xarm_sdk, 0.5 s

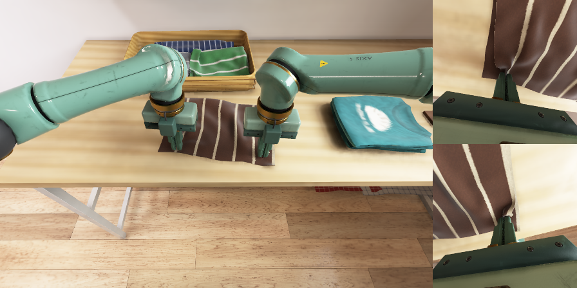R 487 -116 798, -10 -1 -100, -8 -100 1, 2. L 509 101 797, -9 1 -100, -8 -100 0, 3. Base. Head 0 54. Camera 195 0 1236, 58 0 -81, 0 -100 0
right.set_servo_cartesian([486.8, -116.2, 798.3, 179.2, 5.5, -4.7])
right.set_gripper_position(17)
left.set_servo_cartesian([508.8, 100.7, 796.6, -179.8, 5.4, -4.6])
left.set_gripper_position(21)
base.move(0.0, 0.0, 0.0)
head.move(0.0, 54.4)

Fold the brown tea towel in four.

right.set_servo_cartesian([486.9, -116.7, 796.6, 179.1, 5.4, -4.7])
right.set_gripper_position(42)
left.set_servo_cartesian([508.1, 100.9, 793.5, -179.8, 5.3, -4.6])
left.set_gripper_position(35)
